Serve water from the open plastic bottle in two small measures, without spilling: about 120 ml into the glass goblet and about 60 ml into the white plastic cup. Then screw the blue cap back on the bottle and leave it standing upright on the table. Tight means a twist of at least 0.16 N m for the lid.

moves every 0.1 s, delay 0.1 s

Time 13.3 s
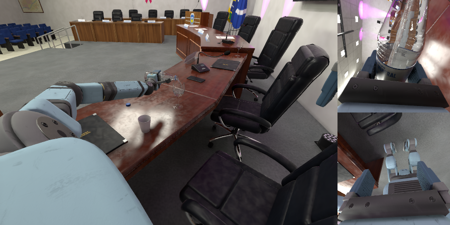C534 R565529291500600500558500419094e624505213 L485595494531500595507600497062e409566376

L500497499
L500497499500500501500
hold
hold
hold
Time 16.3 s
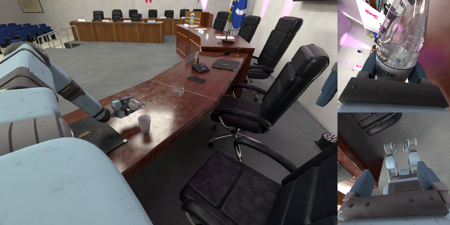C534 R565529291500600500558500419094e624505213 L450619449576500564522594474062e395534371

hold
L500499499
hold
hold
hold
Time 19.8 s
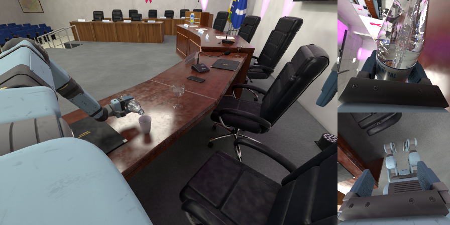C534 R565529291500600500558500419094e624505213 L449616449578500563501600498062e396530371

L500505499496500496500
L500509500493500494500
L501510500490500492500
L501507499489500491500
L502501498489500491500
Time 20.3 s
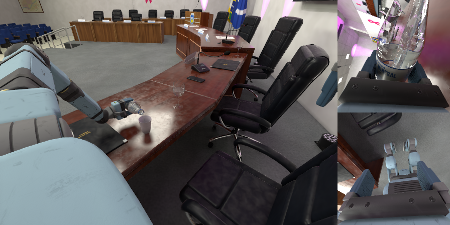C534 R565529291500600500558500419094e624505213 L449620449578500563509599490062e395534371

L505490498490497492500
L508479500491494492500
L512474501491492491500
L515475501490491490500
L518476501490490489500
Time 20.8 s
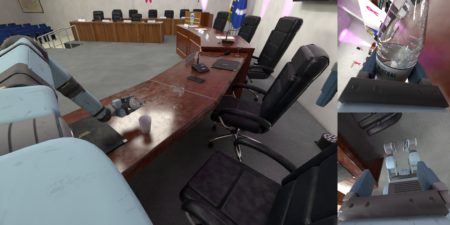C534 R565529291500600500558500419094e624505213 L453614448572500569529591470062e396528371

L520478501490490489500
L522480500491490488500
L524483500492491488500
L526487500492491488500
L527490500492490487500
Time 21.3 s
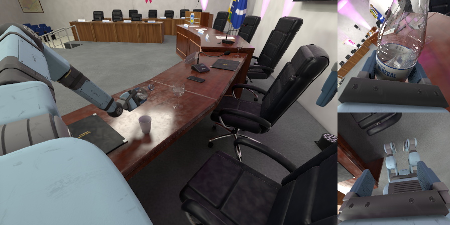C534 R565529291500600500558500419094e624505213 L464603449558500582554575462062e396521369

L528494499492490487500
L528496499493490487500
L528499499494490486500
L528502499494490486500
L528505498495491486500
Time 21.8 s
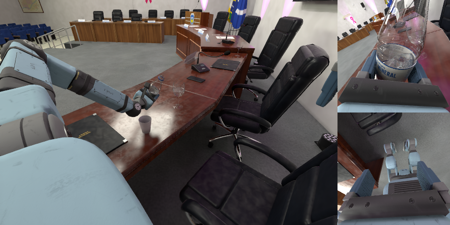C534 R565529291500600500558500419094e624505213 L478600449542500591576554464062e395534370

L528507498496491485500
L527509498496490485500
L526511498496490486500
L525513498497490485500
L525515498498491485500e524549499
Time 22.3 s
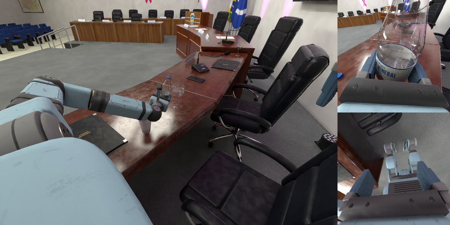C534 R565529291500600500558500419094e624504213 L495605448522500597595524478062e400562371

L525518498498491486500e528547498
L523521498499492487500e529544496
L517524497500495492500
L510524498
L504519499
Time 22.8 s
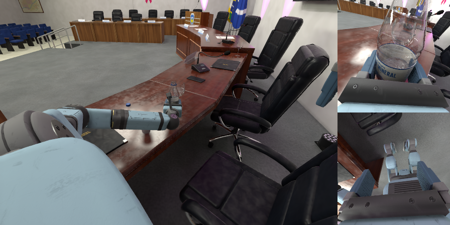C534 R565529291500600500558500419094e624505213 L507616447507500600600500493062e413587369

L501513499
L500506499
hold
L500502500499500500500
hold
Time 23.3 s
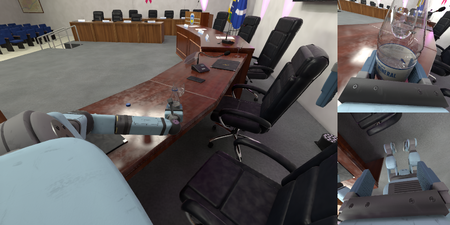C534 R565529291500600500558500419094e624505213 L509622447507499600600500493062e416591368

hold
hold
hold
hold
hold
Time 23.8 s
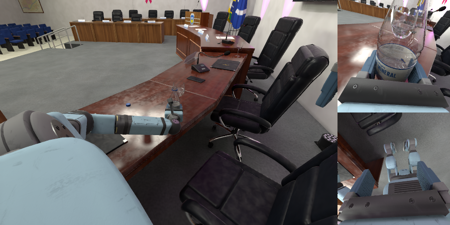C534 R565529291500600500558500419094e624505213 L508622447507500600600500493062e416591369

L500501499500500500533
L500502499
hold
hold
hold
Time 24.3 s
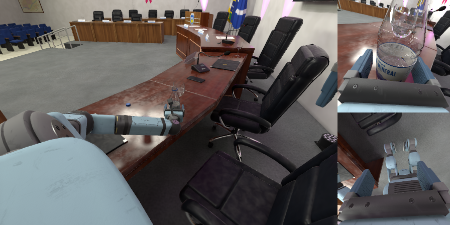C534 R565529291500600500558500419094e624505213 L508623447507500600600500493094e416591368

L500499495
L500498487
L498495478
L496491469
L493485466497497498500
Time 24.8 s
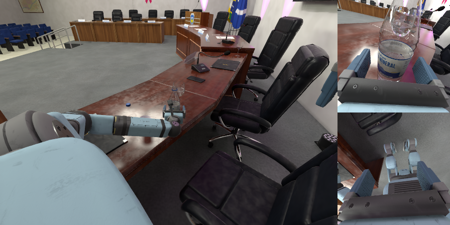C534 R565529291500600500558500419094e624505213 L508621441507500600600500493094e414590368

L491480466494493495500
L488479470492490494500
L486481477491488492500
L484483485491487491500
L481484491490487491500
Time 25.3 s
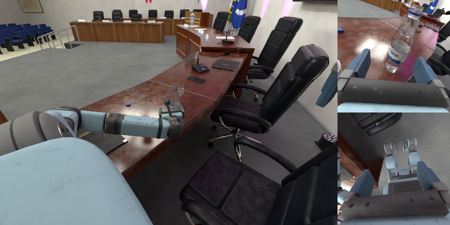C534 R565529291500600500558500419094e624505213 L502612424494512599599490507094e408585367

L479485497490488492500
L479486502491488492500
L480487506491487491500
L480489509490487491500
L480490512491487491500
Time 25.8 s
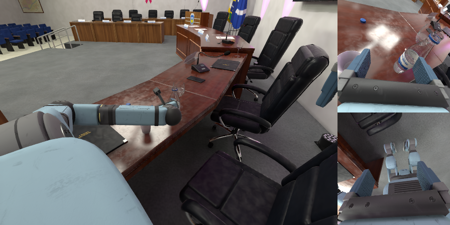C534 R565529291500600500558500419094e624505213 L491604423475532591592478533094e404580368

L480491513491487491500
L480493514491488491500
L480493516491488491500
L479493518492488490500
L479494519492488490500
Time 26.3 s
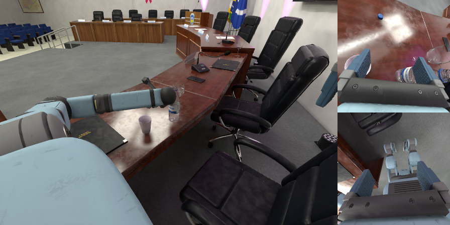C534 R565529291500600500558500419094e624505213 L480599430462553576576471558094e401576368

L479494520492488490500
L479495521492489490500
L478496522492489490500
L477496523492489489500
L476496524492489489500
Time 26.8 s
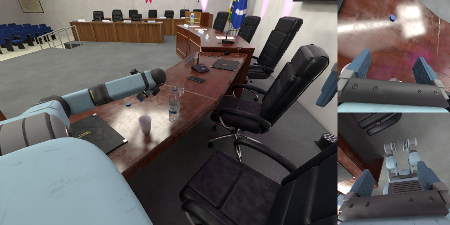C534 R565529291500600500558500419094e624505213 L468596442460572557555469578094e400575367

L476497525492489489500
L476497526492489489500
L476497526492490489500
L476497526492490488500
L476498526492490488500
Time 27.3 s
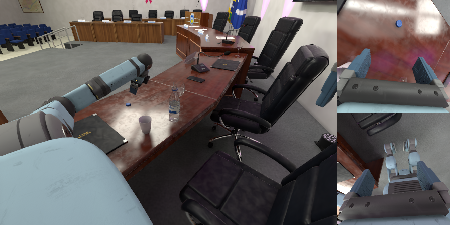C534 R565529291500600500558500419094e624505213 L455594456468588536530474592094e403577369

L476498527492490489500
L476498528492490489500
L477497527492490489500
L478498526492491489500
L480498524493491490500
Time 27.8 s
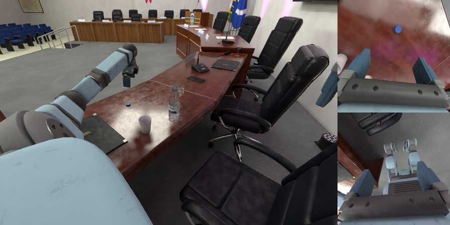C534 R565529291500600500558500419094e624505213 L443593470482597517509485598094e412573375

L484498521494492492500
L486498518495493494500
L488498515496495495500
L491499511497497497500
L495499505499498499500
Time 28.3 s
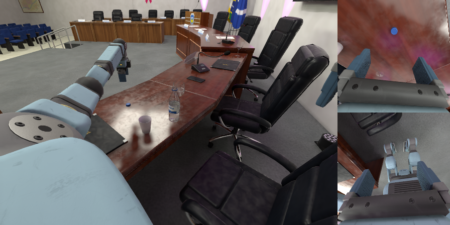C534 R565529291500600500558500419094e624505213 L433593482499600501491499600094e428563383

hold
hold
hold
R500501500
R500504500e500505500 L500504500e501504501
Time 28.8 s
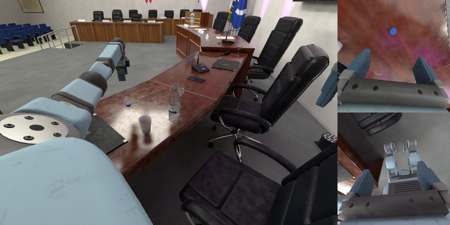C534 R565529291500600500558500419094e624505213 L431592484500600500490500599094e431560384

R500510500e500511500 L500511500e502510501
R500517500e500516500 L501517501e501515500
R500522501e500519500 L501522501e500519500
R500523501e500521500 L500523500e500521500
R500520500e500520500 L500520500e500520500
